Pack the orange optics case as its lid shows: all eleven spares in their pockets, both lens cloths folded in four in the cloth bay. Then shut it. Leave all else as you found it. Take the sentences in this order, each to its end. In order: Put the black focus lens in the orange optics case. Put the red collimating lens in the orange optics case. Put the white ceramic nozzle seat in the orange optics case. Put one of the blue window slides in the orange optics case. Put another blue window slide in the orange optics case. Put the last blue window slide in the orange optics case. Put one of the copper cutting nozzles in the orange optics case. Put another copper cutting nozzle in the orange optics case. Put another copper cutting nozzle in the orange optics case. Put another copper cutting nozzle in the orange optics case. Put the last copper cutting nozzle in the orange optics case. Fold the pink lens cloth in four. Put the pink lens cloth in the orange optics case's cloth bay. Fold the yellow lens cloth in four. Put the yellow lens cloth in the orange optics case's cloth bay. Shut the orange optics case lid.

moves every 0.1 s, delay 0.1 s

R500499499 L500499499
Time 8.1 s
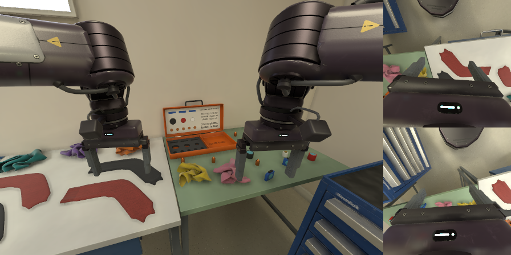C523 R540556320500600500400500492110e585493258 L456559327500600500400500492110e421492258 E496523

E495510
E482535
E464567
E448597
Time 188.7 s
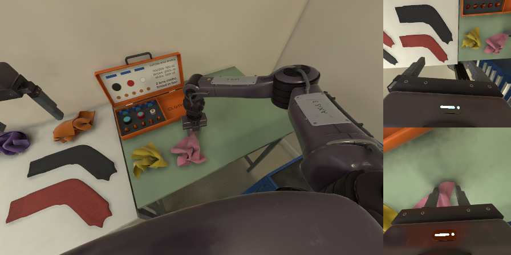C555 R501658357500600500598500520042e564560329 L406568307500600500596500529110e394493231 E484554

R501503499
hold
hold
R501501499
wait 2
R501501499500500500494
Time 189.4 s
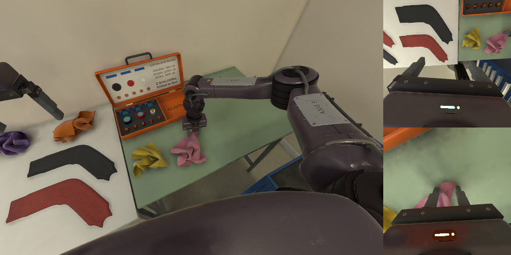C555 R501659357500600500598500520042e564561329 L406568307500600500596500529110e394493231 E484554

hold
hold
hold
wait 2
R502501499500500500494
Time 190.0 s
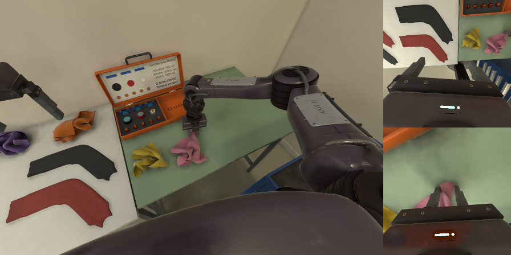C555 R501659357500600500598500520036e564561329 L406568307500600500596500529110e394493231 E484554

hold
hold
hold
R501501499500500500495
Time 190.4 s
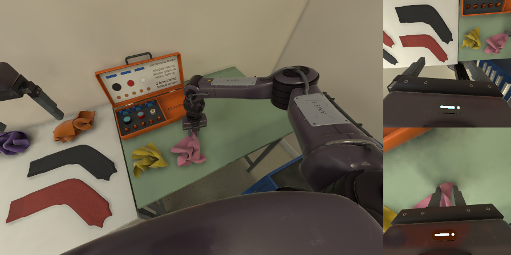C555 R501659357499600500598500520030e564561329 L406568307500600500596500529110e394493231 E484554

hold
hold
hold
R501501499500500499494
hold
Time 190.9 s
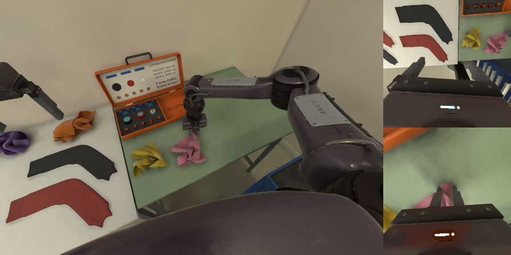C555 R501659357500600500598500519020e564561329 L406568307500600500596500529110e394493231 E484554

hold
hold
R501501498500500500494
hold
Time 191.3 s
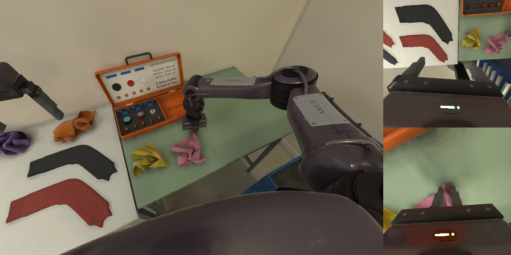C555 R501659357500600500598500519014e563561329 L406568307500600500596500529110e394493231 E484554

R502501499
hold
R502501499500500500493
R502501499500500500493
hold
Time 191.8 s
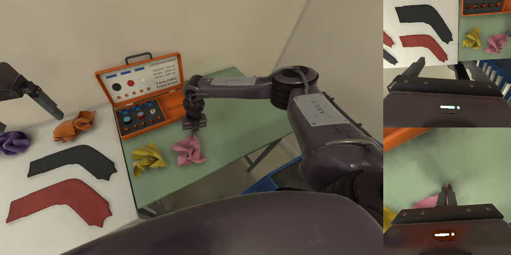C555 R501659357500600500598500519004e564561329 L406568307501600500596500529110e394493231 E484554

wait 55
R502495498500501500500
R502487498500503500500
R502477498500504500495e503487501
R502470497500505500500e502479502
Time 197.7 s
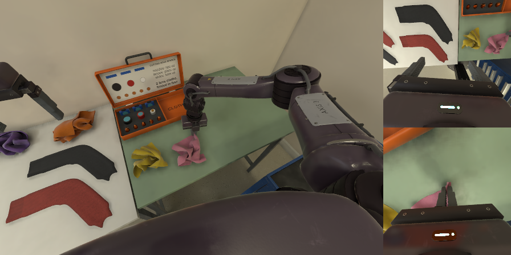C555 R502656357500600500598500517004e565560329 L406568307501600500596500529110e394493231 E484554

R503467497500506500500e501473503
R503468498500507500500e501470501 Le501501504
R503468498500507500500e501470499
R503468497500507500500e500469498 Le502499504
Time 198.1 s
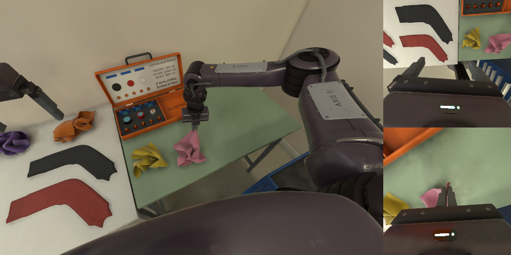C555 R503641356500600500600500507003e567545329 L406568307501600500596500529110e394494231 E484554

R505466497500510500500e502468496
R506464498500513500500e501468495
R508465497499515500500e503470493
R508464497499515500500e504472492
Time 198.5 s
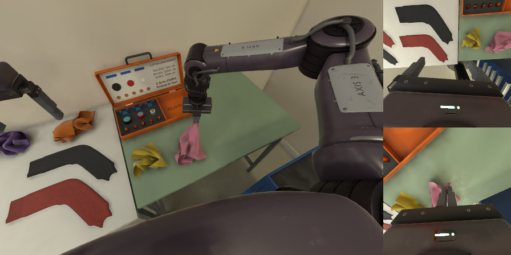C555 R504628355500600501600500493003e569534327 L406568307500600500596500529110e394493231 E484554

R508464496500515500500e504474491
R508464496500516500500e503472489
R509464497500516499500e502473488
R508464497500515499500e502475487
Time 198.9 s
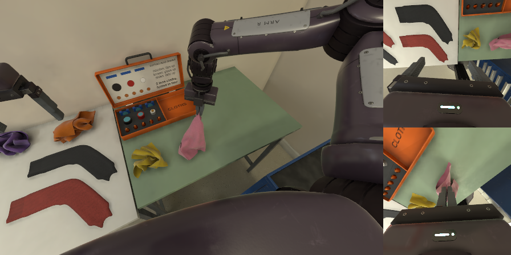C555 R507612354499600500595501470003e572522322 L406568307500600500596500529110e394493231 E484554

R508464497499515500500e502477487
R508463497499516500500e502477486
R508463497500516500500e500475484
R509464496500515500500e499474482
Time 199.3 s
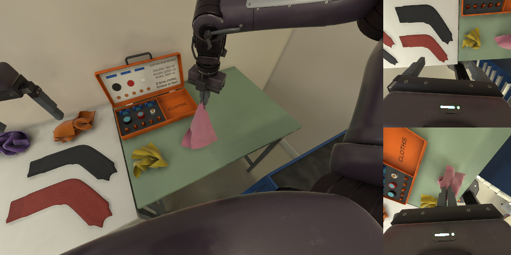C555 R511596353500600500585500448003e574511316 L406568307500600500596500529110e394493231 E484554

R508464496500515500500e498477483
R508464496500516500500e496479483
R508464497500516500500e495480482
R508464497500516500500e493480482
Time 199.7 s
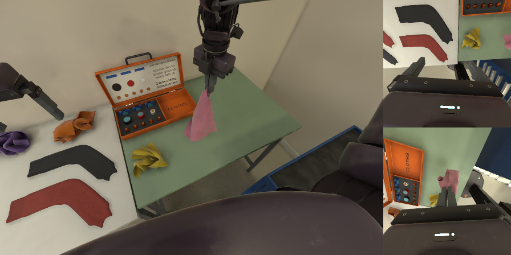C555 R514580352500600500570501429003e575500307 L406568307500600500596500529110e394493231 E484554

R508464497500515500500e492481482
R508465497500515500500e490481481
R507472497500512500500e490486486
R505480498500509499500e492492493
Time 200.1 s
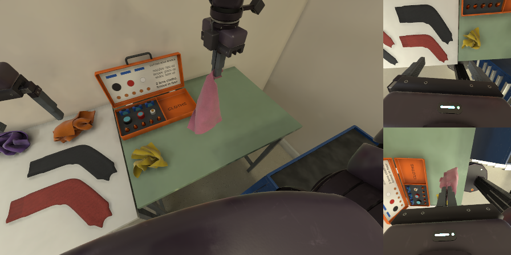C555 R517564351499600500552501414003e573491298 L406568307500600500596500529110e394493231 E484554

R503490498e494496498
R501497499
hold
hold
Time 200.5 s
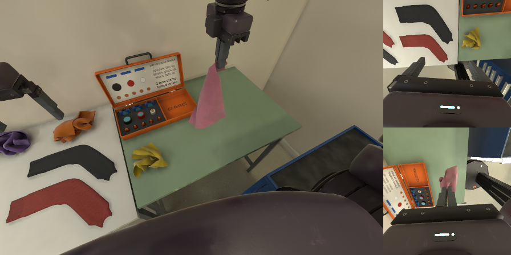C554 R518559351500600500545500411003e572489296 L406568307500600500596500529110e394493232 E484554

hold
hold
R502500499
R502500499
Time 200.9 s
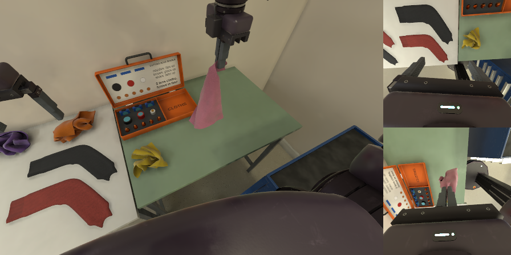C555 R518559351500600500545500411003e572489296 L406568307500600500596500529110e394493231 E484554

hold
hold
hold
hold
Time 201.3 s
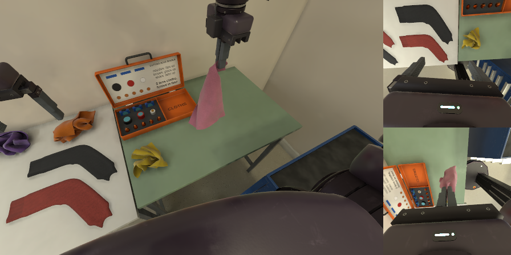C555 R519559351500600500545500411003e572489296 L406568307500600500596500529110e394493231 E484554

hold
hold
hold
hold
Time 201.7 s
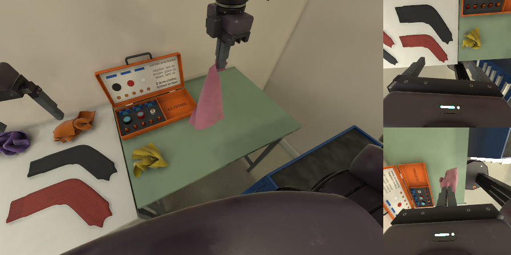C555 R519559351500600500545500411003e572489296 L406568307500600500596500529110e394493231 E484554

hold
hold
hold
hold
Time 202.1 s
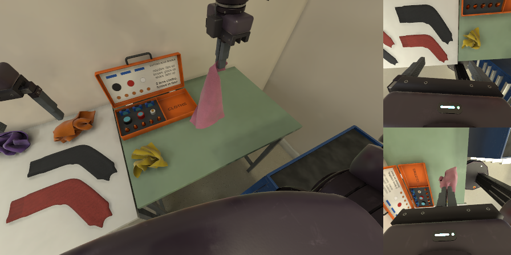C555 R519559351500600500545500411003e572489296 L406568307500600500596500529110e394493231 E484554

hold
hold
hold
hold
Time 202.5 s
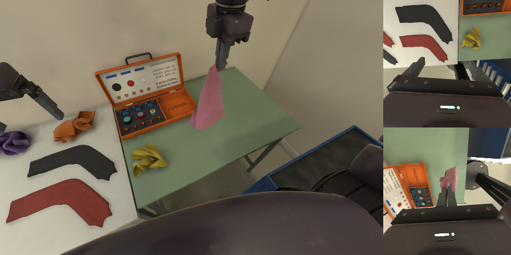C555 R519559351500600500545500411003e572489296 L406568307500600500596500529110e394493231 E484554

hold
hold
hold
hold
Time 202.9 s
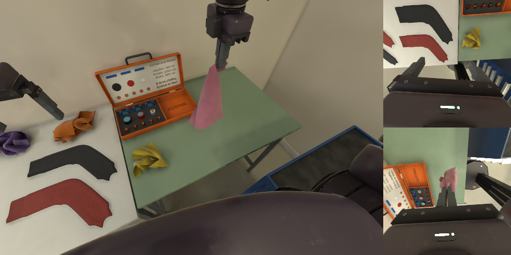C555 R519559351500600500545500411003e572489296 L406568307500600500596500529110e394493231 E484554

hold
hold
hold
hold
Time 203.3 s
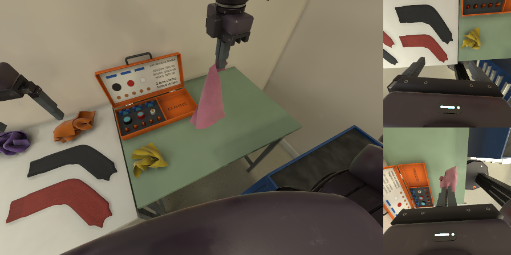C555 R519559351500600500545500411003e572489296 L406568307500600500596500529110e394493231 E484554

hold
hold
hold
hold
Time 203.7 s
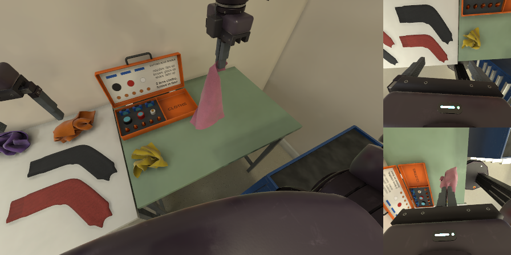C555 R519559351500600500545500411003e572489296 L406568307500600500596500529110e394493231 E484554

hold
hold
hold
hold
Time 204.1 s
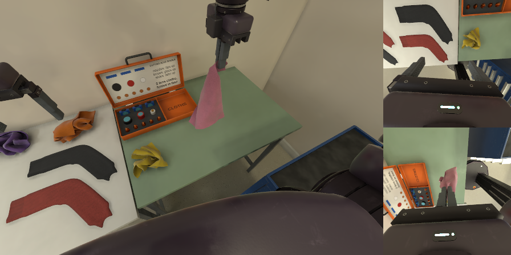C555 R519559351500600500545500411003e572489296 L406568307500600500596500529110e394493231 E484554

hold
R501500498500498501500 L504503500503503500500
R501500498500494501500 L509506501506506500500e487512497
R501499497500490500500 L513509501509508500500e480520494
R501499497500487499500 L516512502511510499500e477525492
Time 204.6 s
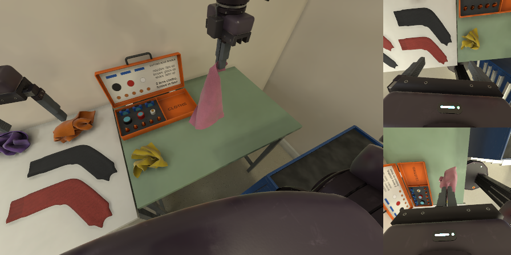C555 R519559351499600500549500413003e573489295 L407569307500600504597498525110e391496230 E484554

R501499497500486500500 L517514504512512499500e477527493
R501499497500485500500 L517514504512512499500e479528494
R502500498500485500500 L519513504513512499500e481529493
R502500498500485500500 L519512503513512499500e483530494
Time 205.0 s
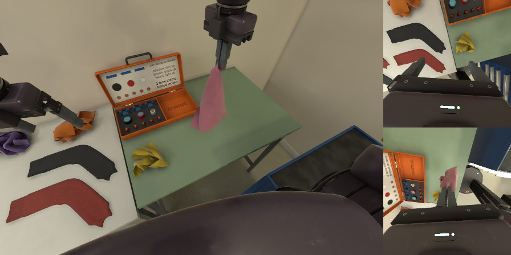C554 R519559350500600500568500427003e572488294 L415576310504597523600494505110e379511225 E484554

R502499497500486500500 L519512503513512499500e484531494
R502499497500486500500 L519512503512512499500e487529495
R502500498500485500500 L519512504512512499500e489528496
R502500498500485500500 L519512504513512499500e491529495
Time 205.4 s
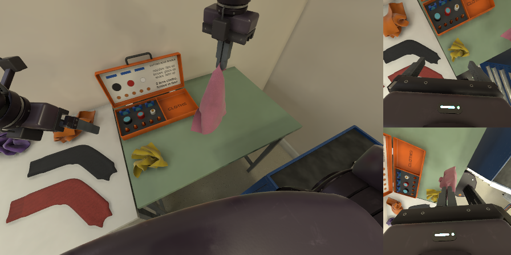C554 R519559349500600500581500441003e572487293 L423581311510592538599494488110e374521223 E484554

R502500498500486500500 L520511504513511499500e492527494
R502499497500486500500 L520510504513511499500e495525494
R501499497500485501500 L520510505512512499500e495523493
R502500497500485500500 L521511505512512498489
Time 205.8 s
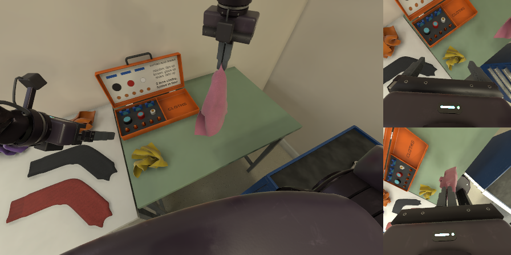C554 R520559349500600500592500461003e572486291 L431587314519583553595497470110e371533220 E484554

R502500498500486500500e500500502 L526512507512511495500
R501499498500486500500e502503505 L531515508512510493478
R502500498500486500500 L534515509511510491500e498514503
R502500498500485500500 L535514510511510491467e498512509
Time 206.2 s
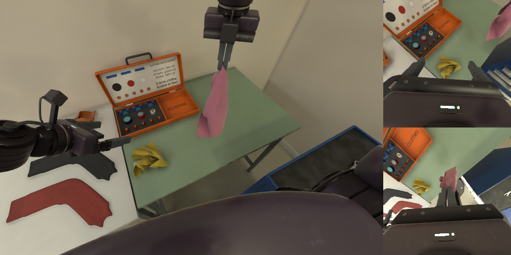C554 R520559348500600500598500483003e573486291 L442593317534571562588498453110e370541218 E484554

R502499497500485500500 L534514511511510491500e498510515
R502499497500486500500 L534513511511510491481
R502499498500486500500e501502502 L534512511511510490500
R502500498500485500500 L534513511512510490489
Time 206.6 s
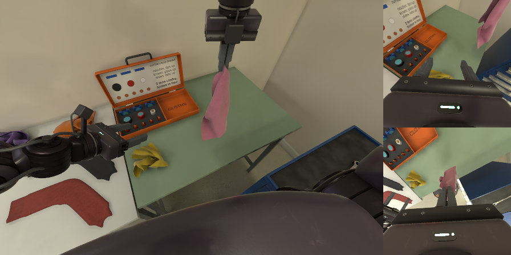C554 R521559348500600500600500508003e573486290 L459600323554552566579495439067e369546227 E484554

R502500498500485500500e501503503 L534513511512510491500
R502499497500486500500 L534513510511510491490
R502500497500486500500 L535513510511511491500
R501499497500486500500 L534512509511510491494
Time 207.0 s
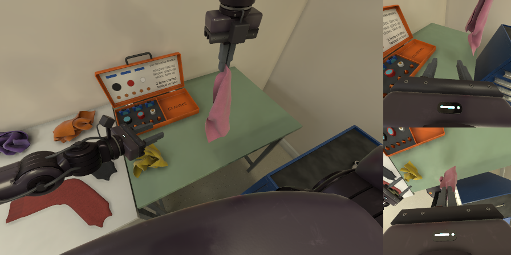C555 R521559347500600500596500527003e574486290 L471605328568535564570496428046e370549239 E484554

R501499497500488500500 L527509507509508493500
R501500498500492500500 L520506504507506495500
R501500498500496501500 L511503501504504497500
hold
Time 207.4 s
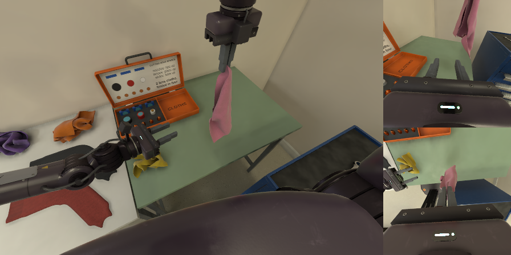C555 R521559346500600500590500543003e574486289 L483609331578519559560500420040e374557253 E484554

R501499498500500500500 L501500499
hold
R500499499
hold
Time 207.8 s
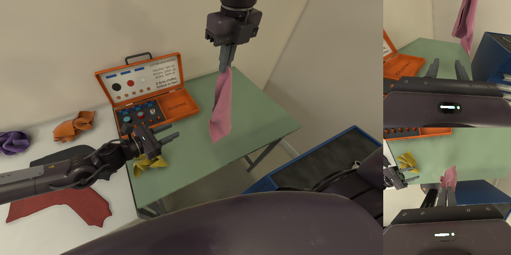C554 R521559346500600500590500545003e574486289 L484609331579518558559500419040e375558254 E484554

R500499500
hold
hold
hold
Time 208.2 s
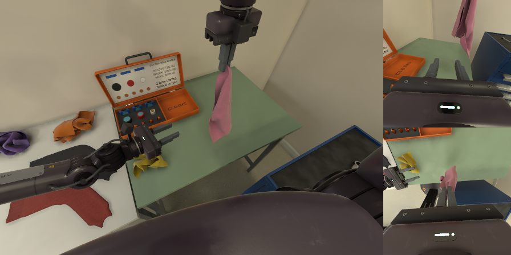C555 R521559347500600500590500544003e574486289 L484609331579518558559500419040e375558254 E484554

hold
hold
hold
hold
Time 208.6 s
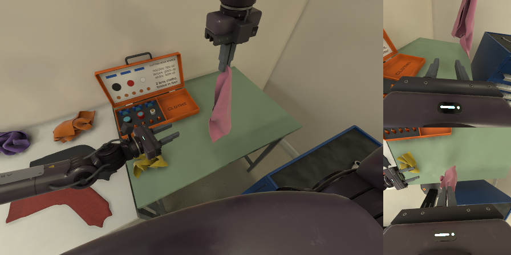C555 R521559347500600500590500544003e574486289 L484609331579518558559500419040e375558254 E484554

hold
hold
hold
hold
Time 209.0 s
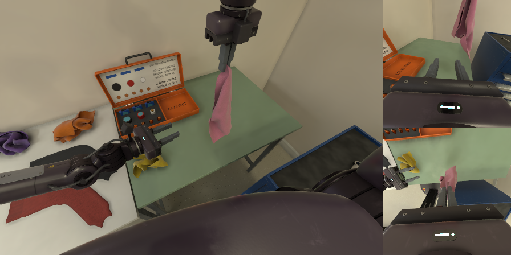C555 R521559347500600500590500544003e574486289 L484609331579518558559500419040e375558254 E484554

hold
hold
hold
hold
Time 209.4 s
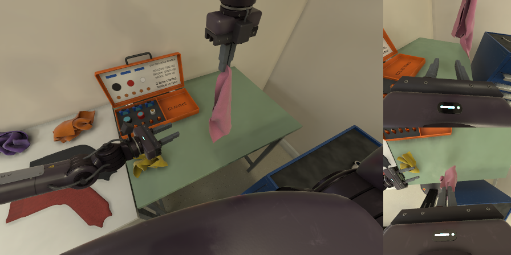C555 R521559347500600500590500544003e574486289 L484609331579518558559500419040e375558254 E484554

hold
hold
hold
hold
hold
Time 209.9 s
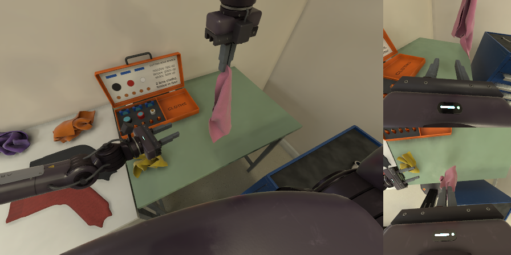C555 R521559347500600500590500544003e574486289 L484609331579518558559500419040e375558254 E484554

hold
hold
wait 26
R500497499 L506500497501500496500
R499494500 L512501496502499492503
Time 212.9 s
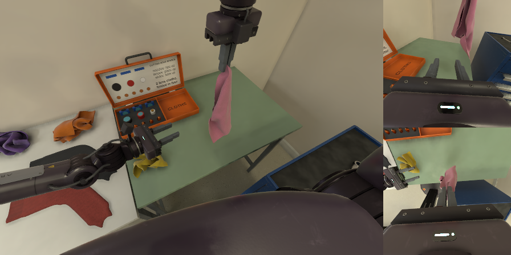C555 R521559347500600500590500544003e574486289 L484609331580517558559500419040e375559254 E484554

R499492502 L517502494502499488500
R498489503 L522503492503499484500
R498488503 L523504492503498482500
R499488503 L523504491503498482500
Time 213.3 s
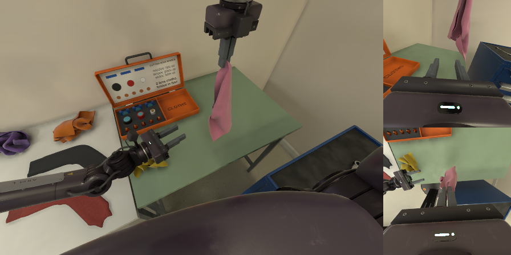C555 R520555348500600500590500544003e570484288 L492611329580498560559490420043e381573259 E484554

R499488502 L523503491504498483500
R499488502 L523503491504498483503e529539509
R498489503 L523503491503499482500
R498489503 L522504491503499483500
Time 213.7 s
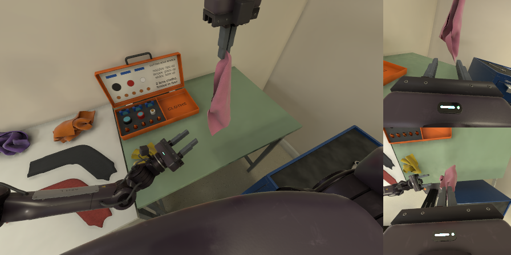C555 R519551349500600500590500544003e567483287 L501612326576477561558480421046e390586262 E484554

R499491502 L517503493502498486500
R499493501 L511501494502499490500
R499496499 L506501496501499495500
hold
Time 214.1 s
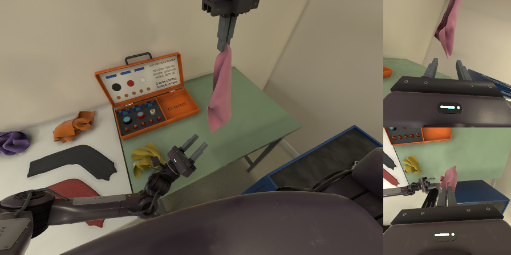C555 R518547351500600500590500544003e563482286 L508614323568459561553471421046e403601261 E484554

L500500499500500500500
hold
hold
hold
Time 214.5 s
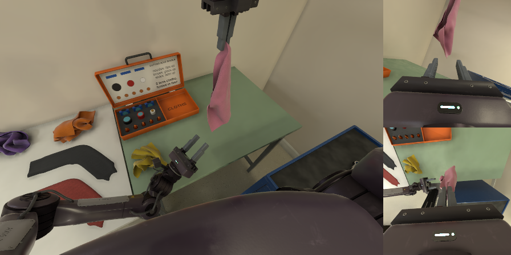C555 R518547351500600500590500544003e563482286 L509614323567458561553470421046e403601261 E484554

hold
hold
hold
hold
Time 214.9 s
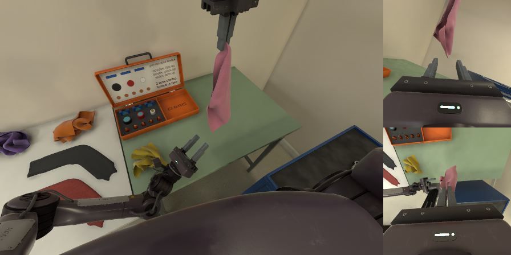C555 R518547351500600500590500544003e563482286 L509614323567459561553470421046e403601261 E484554

hold
hold
hold
hold
